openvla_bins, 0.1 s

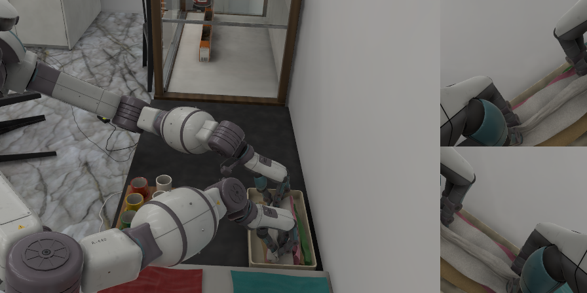R 158 269 1149, 16 80 58, 99 -16 -5, 0, tips 19 45 153, 25 64 154, 6 62 154. L 164 164 1295, 16 82 56, -98 8 16, 0, tips 23 -48 155, 31 -64 155, 6 -60 154. Base. Camera 927, 5 -81 -58

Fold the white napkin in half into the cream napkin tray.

128 128 128 128 128 128 0 128 128 128 128 128 128 128 128 128 128 128 128 128 128 128 0 128 128 128 128 128 128 128 128 128 128 128 128
